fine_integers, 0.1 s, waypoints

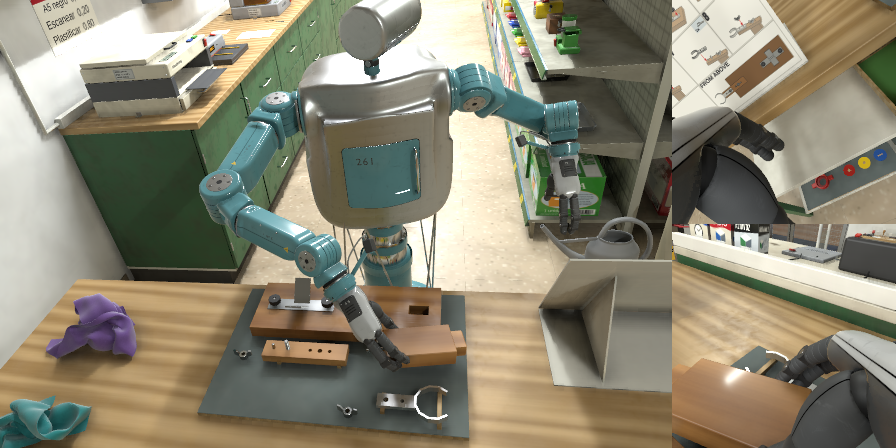R 660 -42 77, -1 56 -83, 100 1 0, 62, tips 15 9 125, 24 85 125, 6 85 125. L 330 388 82, -13 0 -99, -99 0 13, 96, tips 15 12 123, 21 -106 124, 4 -106 125. Base. Camera 1286 -90 812, -81 -4 -58, 5 99 -13
66038,-4244,7659,-18710,-18878,-5768,6167,1514,854,12477,2414,8518,12548,629,8523,12505,33018,38768,8207,21520,-21545,-1330,9600,1514,1197,12310,2122,-10566,12424,412,-10620,12530,0,0,0

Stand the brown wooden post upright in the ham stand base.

66020,-4306,7827,-18784,-18926,-5667,4671,1793,4460,11758,2272,6589,12339,599,6678,12157,32974,38765,8212,21519,-21548,-1327,9600,1514,1197,12310,2122,-10566,12424,412,-10620,12530,-26,31,6
